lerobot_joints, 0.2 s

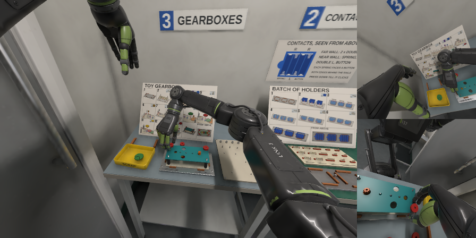R joints 95 32 -90 56 129 -101 -95, 522 -198 61, -2 -2 -100, -56 83 -1, 30, tips 15 24 124, 24 69 126, 6 69 125, -10 40 66, -21 39 60. L joints 132 -10 -82 31 96 -92 27, 522 -83 391, -1 0 -100, -94 34 1, 96, tips 15 12 123, 21 -106 124, 4 -106 125, -13 -107 121, -28 -104 102. Torso joints 258. Base. Camera 105 -40 444, 79 -37 -50, -42 -91 0
{"right_j1.pos": 95.2, "right_j2.pos": 32.0, "right_j3.pos": -90.0, "right_j4.pos": 55.6, "right_j5.pos": 128.6, "right_j6.pos": -100.8, "right_j7.pos": -94.6, "right_grip.pos": 32, "right_thumb_x.pos": 14.8, "right_thumb_y.pos": 24.0, "right_thumb_z.pos": 124.4, "right_index_x.pos": 23.6, "right_index_y.pos": 69.5, "right_index_z.pos": 125.7, "right_middle_x.pos": 6.1, "right_middle_y.pos": 69.2, "right_middle_z.pos": 125.4, "right_ring_x.pos": -9.9, "right_ring_y.pos": 40.3, "right_ring_z.pos": 66.0, "right_little_x.pos": -21.4, "right_little_y.pos": 39.0, "right_little_z.pos": 59.6, "left_j1.pos": 132.0, "left_j2.pos": -9.8, "left_j3.pos": -81.5, "left_j4.pos": 31.5, "left_j5.pos": 96.3, "left_j6.pos": -91.8, "left_j7.pos": 26.7, "left_grip.pos": 100, "left_thumb_x.pos": 14.7, "left_thumb_y.pos": 12.2, "left_thumb_z.pos": 123.0, "left_index_x.pos": 21.4, "left_index_y.pos": -106.2, "left_index_z.pos": 124.1, "left_middle_x.pos": 4.1, "left_middle_y.pos": -105.9, "left_middle_z.pos": 125.5, "left_ring_x.pos": -12.8, "left_ring_y.pos": -107.3, "left_ring_z.pos": 121.4, "left_little_x.pos": -28.4, "left_little_y.pos": -104.2, "left_little_z.pos": 102.4, "t1.pos": 257.7, "forward.pos": 0.0, "left.pos": 0.0, "turn_left.pos": 0.0}

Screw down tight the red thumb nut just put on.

{"right_j1.pos": 95.3, "right_j2.pos": 31.9, "right_j3.pos": -90.2, "right_j4.pos": 55.5, "right_j5.pos": 128.4, "right_j6.pos": -100.7, "right_j7.pos": -94.4, "right_grip.pos": 22, "right_thumb_x.pos": 14.8, "right_thumb_y.pos": 29.0, "right_thumb_z.pos": 124.4, "right_index_x.pos": 23.6, "right_index_y.pos": 63.5, "right_index_z.pos": 125.7, "right_middle_x.pos": 6.1, "right_middle_y.pos": 64.2, "right_middle_z.pos": 125.4, "right_ring_x.pos": -10.0, "right_ring_y.pos": 40.4, "right_ring_z.pos": 65.7, "right_little_x.pos": -20.9, "right_little_y.pos": 39.1, "right_little_z.pos": 59.0, "left_j1.pos": 131.9, "left_j2.pos": -9.8, "left_j3.pos": -81.6, "left_j4.pos": 31.4, "left_j5.pos": 96.3, "left_j6.pos": -91.7, "left_j7.pos": 26.7, "left_grip.pos": 100, "left_thumb_x.pos": 14.8, "left_thumb_y.pos": 11.5, "left_thumb_z.pos": 123.4, "left_index_x.pos": 21.3, "left_index_y.pos": -105.9, "left_index_z.pos": 124.2, "left_middle_x.pos": 4.1, "left_middle_y.pos": -106.1, "left_middle_z.pos": 125.5, "left_ring_x.pos": -12.7, "left_ring_y.pos": -106.5, "left_ring_z.pos": 121.4, "left_little_x.pos": -27.9, "left_little_y.pos": -103.4, "left_little_z.pos": 102.7, "t1.pos": 257.7, "forward.pos": 0.0, "left.pos": 0.0, "turn_left.pos": 0.0}
